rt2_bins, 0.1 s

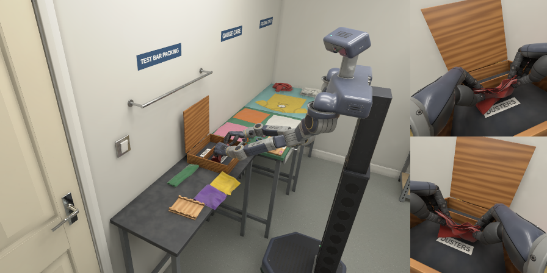R 637 -133 880, 39 47 -79, 90 -1 44, 0, tips 13 36 125, 20 50 126, 4 51 126, -13 47 121, -28 49 109. L 638 -34 879, 37 -47 -80, -90 2 -43, 0, tips 16 -37 126, 23 -51 126, 4 -53 127, -13 -47 122, -28 -49 109. Base. Camera 25 1381 1831, 40 -78 -48, -89 -46 1

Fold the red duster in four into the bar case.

0 124 128 122 127 132 128 255 128 128 128 128 128 128 128 128 128 128 128 128 128 128 128 125 128 121 128 131 128 255 128 128 128 128 128 128 128 128 128 128 128 128 128 128 128 128 128 128
